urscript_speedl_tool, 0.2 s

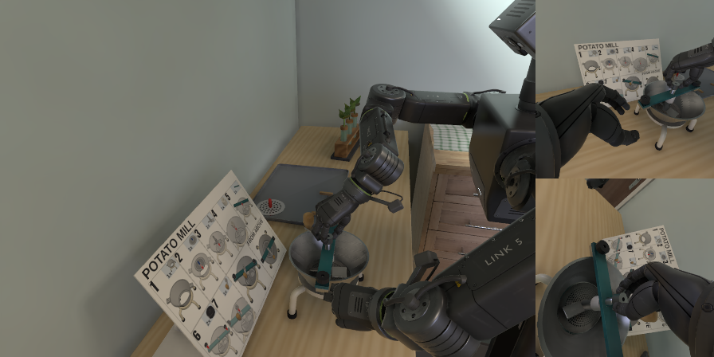R 104 487 608, -14 96 23, -90 -3 -43, 13, tips 13 25 104, 21 50 105, 5 51 105, -8 36 47, -18 35 43. L 118 463 407, 21 77 61, 94 0 -34, 37, tips 12 -15 104, 20 -64 105, 5 -64 106, -8 -34 56, -18 -32 50. Base. Camera 1498, -3 47 88, 100 7 0

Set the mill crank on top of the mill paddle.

speedl(in_tool([0.004, 0.001, 0.008, 0.00, 0.00, 0.00]), a=5) # right
rq_move(255) # right
set_thumb([0.000, 0.000, 0.000]) # right
set_index([0.000, 0.000, 0.000]) # right
set_middle([0.000, 0.000, 0.000]) # right
set_ring([0.000, 0.000, 0.000]) # right
set_little([0.000, 0.000, 0.000]) # right
speedl(in_tool([0.000, 0.000, 0.000, 0.00, 0.00, 0.00]), a=5) # left
rq_move(138) # left
set_thumb([0.000, 0.000, 0.000]) # left
set_index([0.000, 0.000, 0.000]) # left
set_middle([0.000, 0.000, 0.000]) # left
set_ring([0.000, 0.000, 0.000]) # left
set_little([0.000, 0.000, 0.000]) # left
set_base([0.000, 0.000, 0.00])
